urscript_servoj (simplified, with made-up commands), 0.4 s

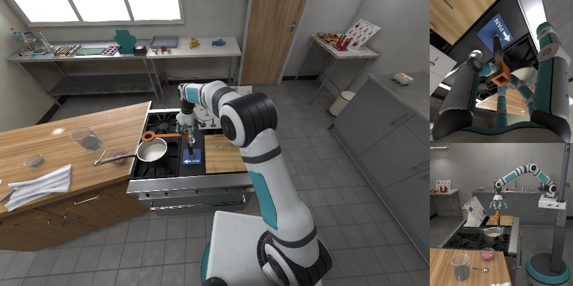R joints -38 42 76 10 59 -69, 561 433 273, -4 16 -99, -20 97 16, 25, tips 0 -21 145, 90 -29 145, 12 17 146, -11 17 146, -89 -29 145. Torso joints 872. Base. Head 8 52. Camera 17 200 908, 61 8 -79, 14 -99 0
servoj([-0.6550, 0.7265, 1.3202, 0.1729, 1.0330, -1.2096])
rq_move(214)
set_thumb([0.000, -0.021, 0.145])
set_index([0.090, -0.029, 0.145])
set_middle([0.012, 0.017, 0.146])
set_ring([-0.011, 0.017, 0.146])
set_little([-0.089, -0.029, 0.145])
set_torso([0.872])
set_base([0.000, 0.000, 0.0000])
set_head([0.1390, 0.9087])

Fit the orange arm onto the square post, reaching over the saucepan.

servoj([-0.6532, 0.7350, 1.3301, 0.1805, 1.0139, -1.2181])
rq_move(238)
set_thumb([0.000, 0.002, 0.132])
set_index([0.090, -0.030, 0.145])
set_middle([0.010, -0.004, 0.135])
set_ring([-0.008, -0.005, 0.134])
set_little([-0.088, -0.029, 0.145])
set_base([0.000, 0.000, -0.0001])
set_head([0.1363, 0.9088])
